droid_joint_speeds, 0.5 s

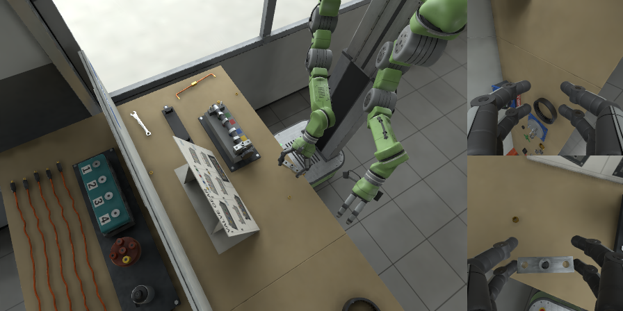R joints -54 -1 49 49 4 -80 148, 475 223 74, 52 20 -83, 37 -93 0, 71, tips 18 -44 147, 18 43 147, -18 46 147, -18 -46 147. L joints 44 -36 76 74 38 -88 -5, 468 503 199, 59 30 -75, -76 -11 -65, 40, tips 18 28 147, 18 -28 147, -18 -27 147, -18 28 146. Torso joints 754. Base. Camera 961 501 1119, -25 -38 -89, -86 50 3

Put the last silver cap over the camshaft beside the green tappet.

[0.56, -0.40, 0.47, 0.35, 0.79, -0.48, -0.98, 0.43, 0.000, 0.000, 0.000, 0.000, 0.000, 0.000, 0.000, -0.004, 0.000, 0.000, 0.004, -0.002, 0.00, 0.01, 0.00, -0.01, 0.00, 0.00, 0.00, 0.69, 0.000, 0.000, 0.000, 0.000, 0.000, 0.000, 0.000, 0.000, 0.000, 0.000, 0.000, 0.000, 0.000, 0.000, 0.000, 0.000]
